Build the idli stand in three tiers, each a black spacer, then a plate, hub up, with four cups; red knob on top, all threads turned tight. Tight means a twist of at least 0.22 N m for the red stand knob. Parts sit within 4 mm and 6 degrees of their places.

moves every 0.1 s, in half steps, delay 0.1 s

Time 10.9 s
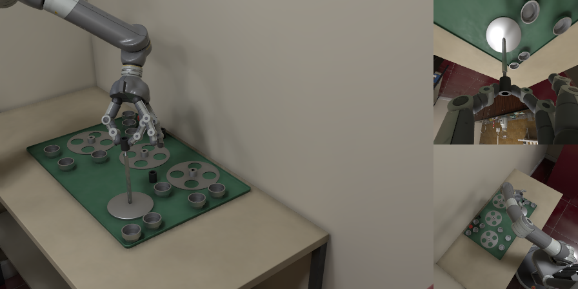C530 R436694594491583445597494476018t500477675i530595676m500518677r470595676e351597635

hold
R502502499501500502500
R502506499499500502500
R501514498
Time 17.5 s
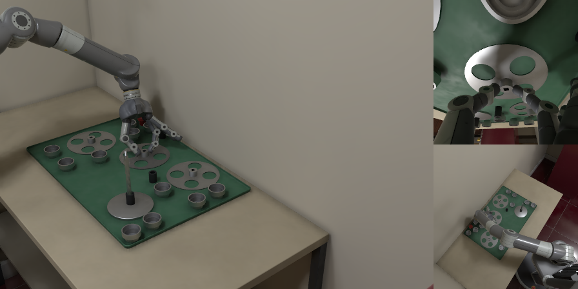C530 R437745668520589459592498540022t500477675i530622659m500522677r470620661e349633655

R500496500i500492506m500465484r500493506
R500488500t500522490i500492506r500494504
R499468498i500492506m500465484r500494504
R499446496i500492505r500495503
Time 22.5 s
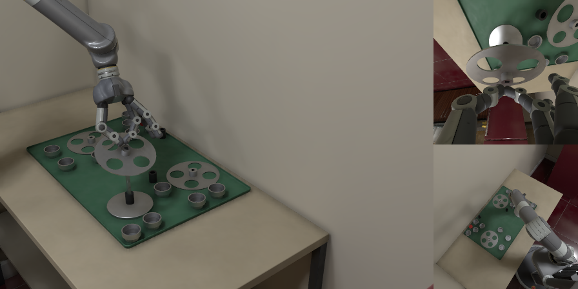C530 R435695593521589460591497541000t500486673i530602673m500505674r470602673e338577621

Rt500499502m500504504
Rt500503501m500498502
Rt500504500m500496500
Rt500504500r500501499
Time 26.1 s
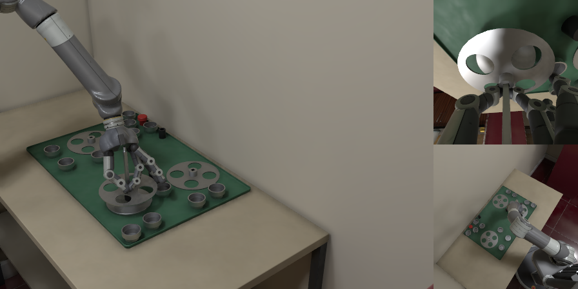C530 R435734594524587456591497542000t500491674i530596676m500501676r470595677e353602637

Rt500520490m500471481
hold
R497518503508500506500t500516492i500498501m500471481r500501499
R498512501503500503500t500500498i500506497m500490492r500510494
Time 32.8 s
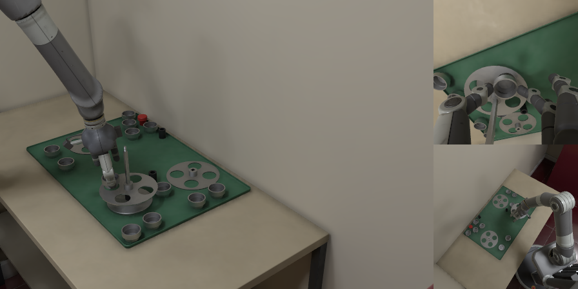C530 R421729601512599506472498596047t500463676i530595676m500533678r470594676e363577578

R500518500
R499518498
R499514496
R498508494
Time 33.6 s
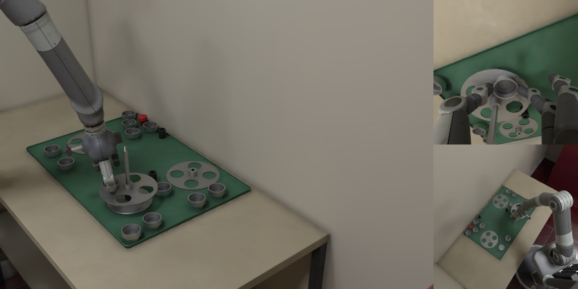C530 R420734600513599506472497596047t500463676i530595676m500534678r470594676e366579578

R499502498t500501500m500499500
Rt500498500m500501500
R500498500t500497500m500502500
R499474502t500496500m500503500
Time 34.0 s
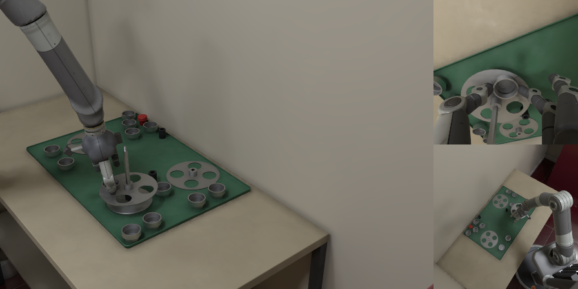C530 R420734600513599506472497596051t500462676i530595676m500536678r470594676e366579578

R498448507500498500500t500492500i500508496m500507500r500509496
R495426518499492502500t500494500i500519490m500507500r500519490
R493416533497486505500i500520488r500520488
R490428559498482507500i500516489r500516489
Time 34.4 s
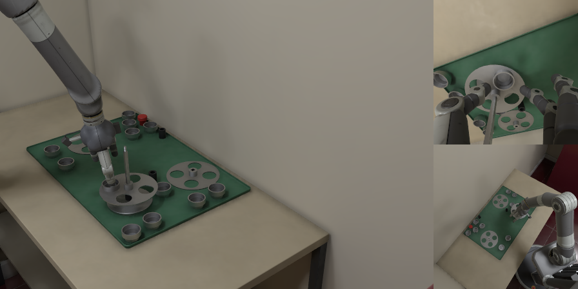C530 R420721603512599506469498595063t500456676i530608670m500542678r470607670e356572577

R484450580496478509500i500512491r500513490
R482480595496476509500i500509493r500509493
R480504602496478507500i500506495r500506495e514516548
R481518599496478507500e523526556
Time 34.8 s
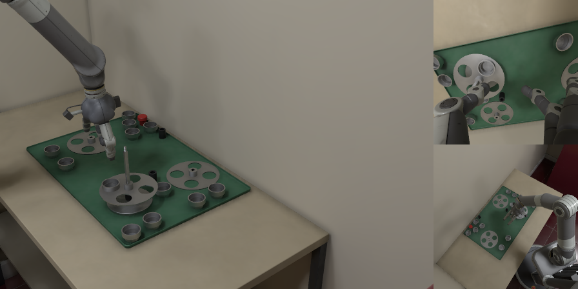C530 R416713620505600505454498589065t500455676i530623659m500543678r470623659e355572584

R484524601496478507500
R487528600498478507500
R493528598497478505500
R500526600495478506500
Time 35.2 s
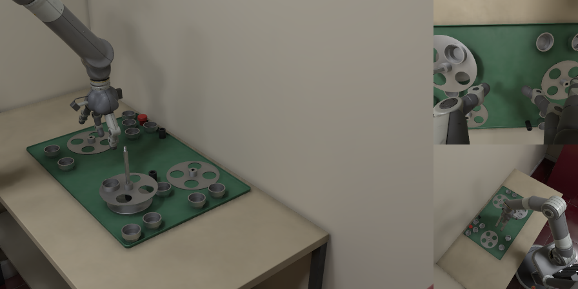C530 R412718642499600502440498580065t500455676i530624657m500543678r470624657e362580596

R504526601495478506500
R510528599495478506500
R514528598495478506500
R518528599495478504500
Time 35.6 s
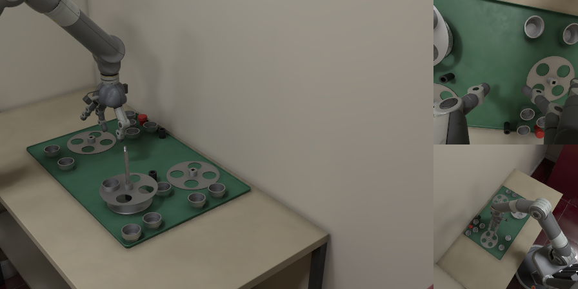C530 R414724664494600497427498568065t500455676i530624657m500543678r470624657e369594610

R522528598495478504500
R526528595497478503500
R526528590497480503500
R524530583496484501500
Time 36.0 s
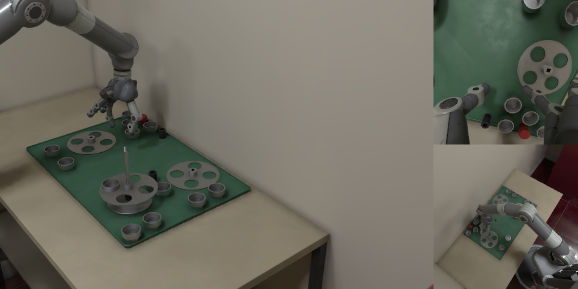C530 R419730685491599492417497555065t500455676i530624657m500543678r470624657e373615626

R521530573498488501500
R515526552500492500500
R511522530
R506512513501500498500
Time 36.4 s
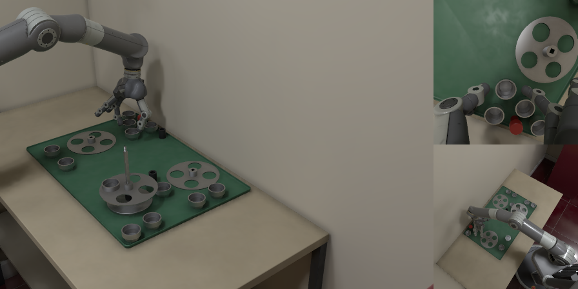C530 R422737699490599488412497548065t500455676i530624657m500543678r470624657e372632635

R503504503
hold
hold
R500512500t500503500m500497500
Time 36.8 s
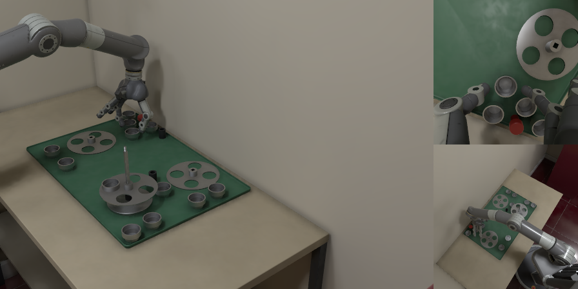C530 R423738700491599489412498548065t500455676i530624657m500543678r470624657e372633636

R501524502t500505500m500495500
R501524502
R500516500t500505500m500495500
R499508498t500505500m500495500
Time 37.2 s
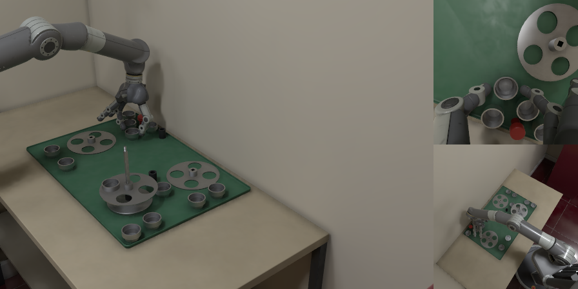C530 R423742700491599489412498548057t500459676i530624657m500539678r470624657e372636636

Rt500505500m500495500
Rt500505500m500495500
R501498498t500502499m500496499
R504486478500504500500t500507498i500496503m500488497r500495504
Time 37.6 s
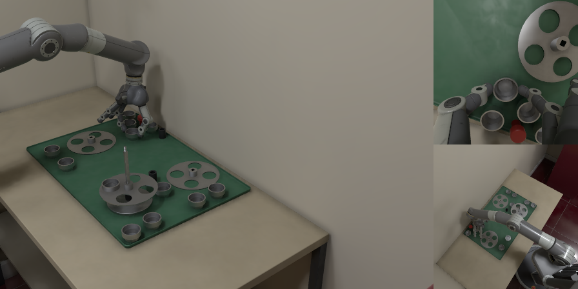C530 R423743700491599489412498548050t500462676i530624657m500536678r470624657e373636636

R507472454500508500500t500512497i500493506m500479494r500493506
R511464424500516500500t500514497i500493506m500478494r500492506
R513468402500520500500t500515497i500492506m500478494r500492506
R515474396500522500500i500492506r500492506
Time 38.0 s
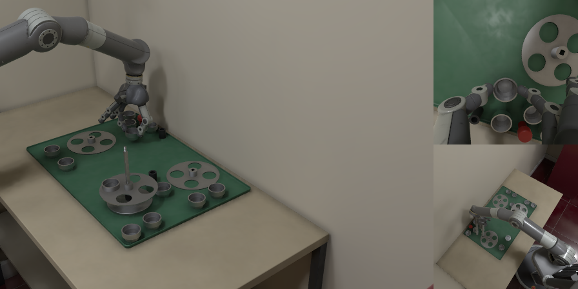C530 R425737688491599490417498556047t500463675i530618663m500534678r470617663e376620626

R515476394501524502500i500492506r500492505
R515478394499524502500i500492505r500492505
R517480393498522501500i500492505r500492505
R517482393498522501500i500494504r500492505
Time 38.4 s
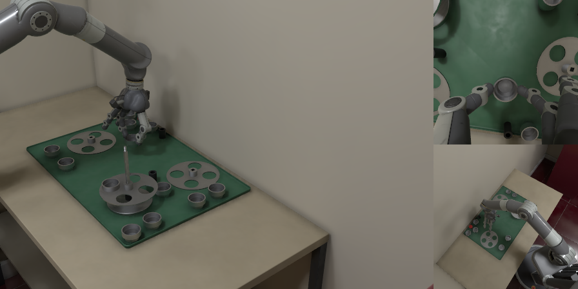C530 R428732665489599492428498569047t500463676i530608670m500534678r470607669e378607611

R517482393501522502500i500493504r500492505
R517484393501522502500i500495502r500492504
R517486393498524501500i500498501
R515488394498524501500i500498501
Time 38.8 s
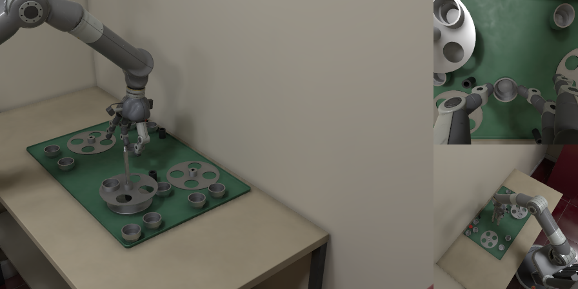C530 R432729641487599494441497581047t500463676i530600674m500534678r470598675e378598597

R513490394500522500500i500496502r500498501
R515494400500520500500t500515496i500497501r500498501
R514498413499518502500
R509508439499512502500i500498501
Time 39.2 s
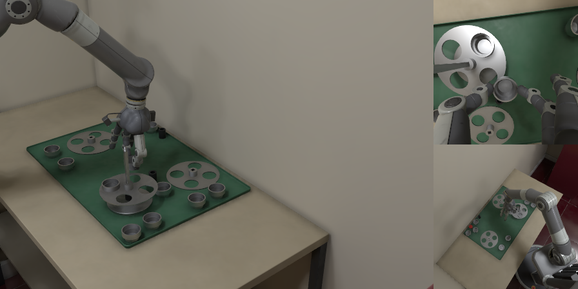C530 R435727619487599496455497589047t500463676i530597675m500534678r470595676e378594586

R506514463498506501500
R502510485
R501502496
hold
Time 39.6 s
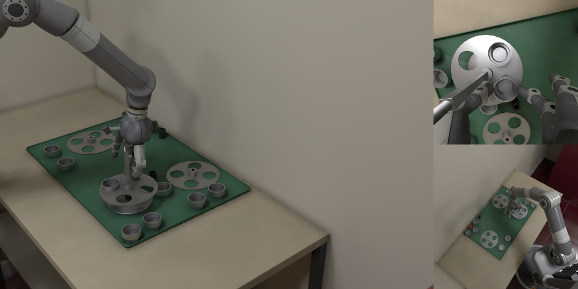C530 R436729612486599496459498591047t500463676i530595676m500534678r470595676e379595584

R500498500500502500500
hold
R500500500
R498502501501498498500
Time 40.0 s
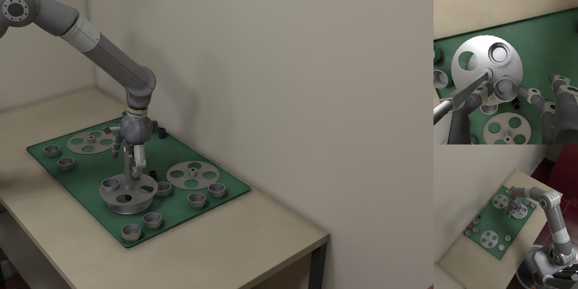C530 R436729612486599496460498592047t500463676i530595676m500534678r470595676e379594584

R498504499e497496503
R498512499502500499500e501502504
R498518501
R502520499
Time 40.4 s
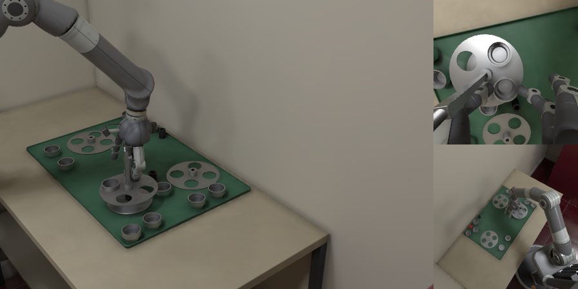C530 R436732611487599497460497591047t500463676i530595676m500534678r470595676e379595584

R504514499
R504506501
hold
hold
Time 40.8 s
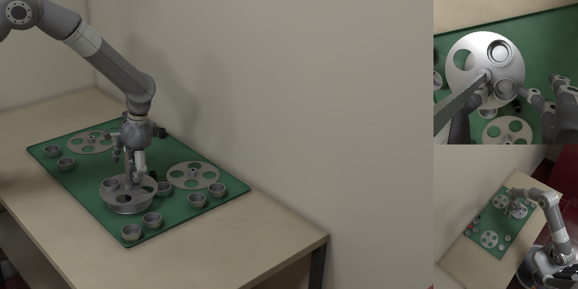C530 R436734612487599497460497591047t500463675i530595676m500534678r470595676e380597585

R500500500
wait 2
R500502500t500508499m500489498
Rt500499500m500499500
Rt500498500m500501500
R500498500t500497500m500502500
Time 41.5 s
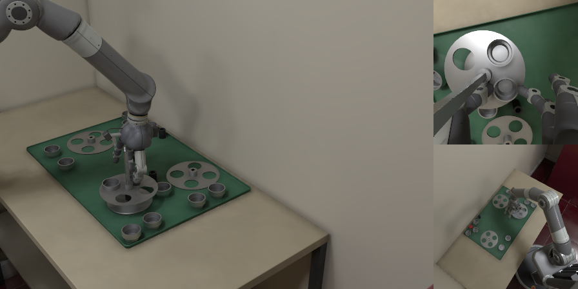C530 R436734612487599497459497591050t500462676i530595676m500535678r470595676e380597585

R504482499500502500500t500496500m500503500
R512468497t500493500i500508496m500507500r500509496
R526468497500504500500i500517490r500517491
R542482494500508500500i500521487r500519489
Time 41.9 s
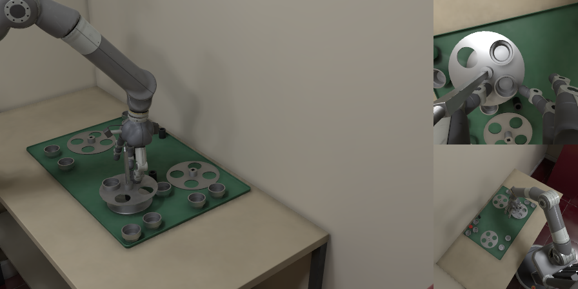C530 R438729611487599497461497592059t500458676i530599675m500540678r470599674e380595584

R562506492498510501500i500519487r500515490
R574526491498512501500i500513490r500512491
R568536491501512502500i500508494r500510492
R554538493500510500500i500504496r500507494
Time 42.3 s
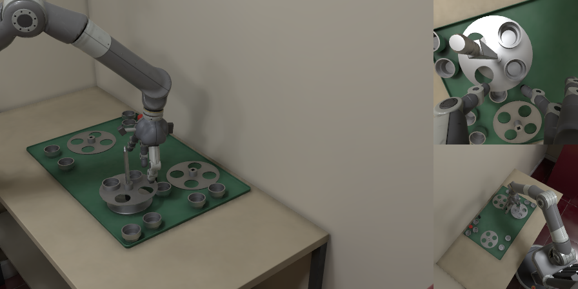C530 R452731610486599498468498595065t500455676i530621660m500543678r470619662e387607585

R534532494i500502498
R516524499499502498500i500502498
R506512500r500502498
R502504499r500503497
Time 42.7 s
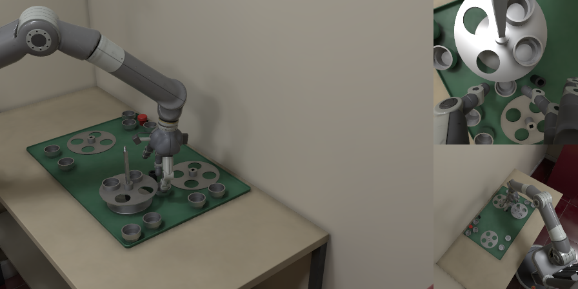C530 R459738609485599498472498596065t500455676i530622660m500543678r470622659e390615585

hold
hold
R500512500t500505500i500502498m500495500
R501524502r500503497
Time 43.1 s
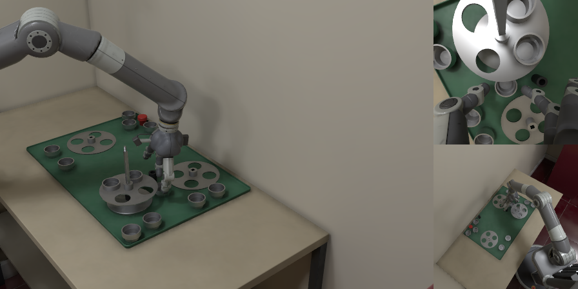C530 R459738609486599498472498596065t500455676i530623659m500543678r470622659e390615585

R501526502t500505500m500495500
R500518500t500505500m500495500
R500508500t500505500m500495500r500503497
Rt500505500m500495500
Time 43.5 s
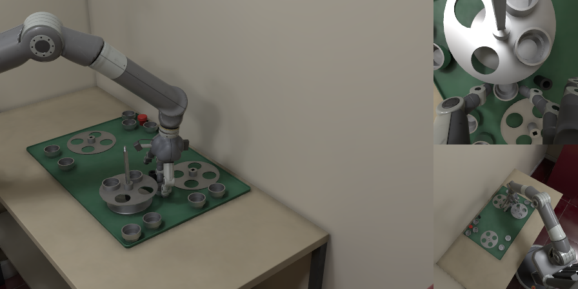C530 R459743609486599498472498596053t500460676i530622660m500537678r470621660e392618586

Rt500501500m500499500
R502500499t500505499i500502498m500492498r500502498
R507496502t500510498i500498502m500483496r500499501
R512490505t500515496i500494505m500477493r500495504
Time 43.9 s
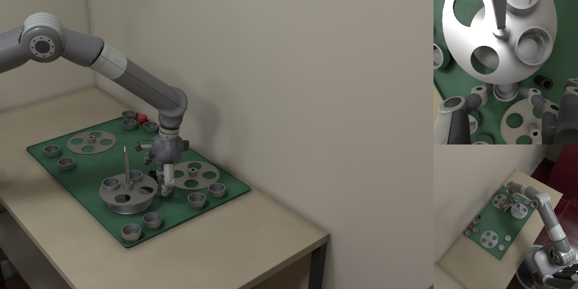C530 R459743609486599498472498596049t500462676i530621661m500534678r470620662e392618586

R517480508i500492506r500493505
R517472508500502500500t500516496i500492506m500478493r500492506
R509464504500508500500i500494504r500492505
R502460499500516500500i500498501r500492505
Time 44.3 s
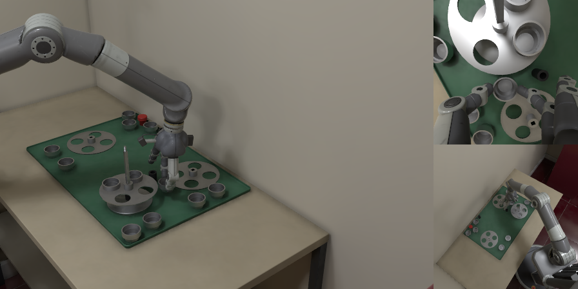C530 R463737611486599499474498597047t500463675i530608670m500534678r470611668e391618586

R496454495500526500500r500493504
R493452492500532500500i500502498r500493504
R485456486501536502500r500493504
R479462479501536502500
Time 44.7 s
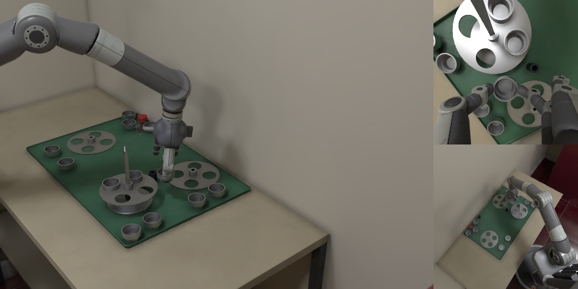C530 R461727609486599502497498600047t500463675i530602674m500534678r470602673e388609585

R473476470500536500500r500496502
R467490466500536500500
R465504466500536500500
R468512468501536502500r500497501
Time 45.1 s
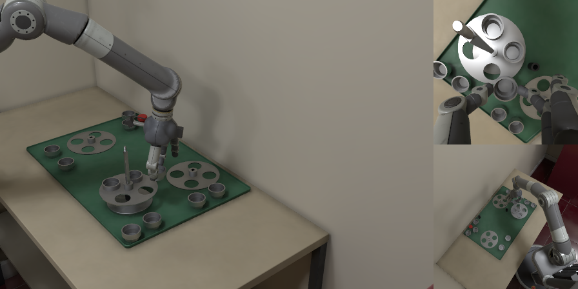C530 R454725602487599506525498597047t500463675i530602674m500534678r470598675e383600581

R468514468501534502500
R473514470500530500500
R479514479500520500500
R486514487500512500500
